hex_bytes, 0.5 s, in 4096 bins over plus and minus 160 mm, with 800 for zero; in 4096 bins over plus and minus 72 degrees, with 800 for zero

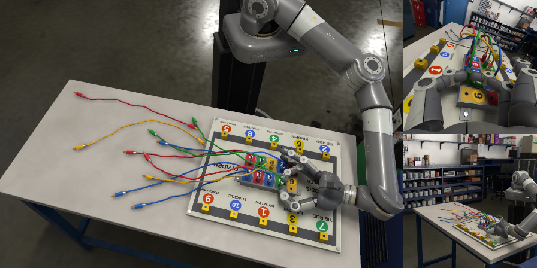R 246 858 401, -93 21 30, 25 -24 94, 5, tips 0 -17 160, 30 96 176, 0 11 160, -30 96 176. Base. Camera 919, 0 83 56, 100 0 0

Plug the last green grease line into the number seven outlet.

81E7F7804800800800EA68006E188F80080080080097D8EE800800800800800800
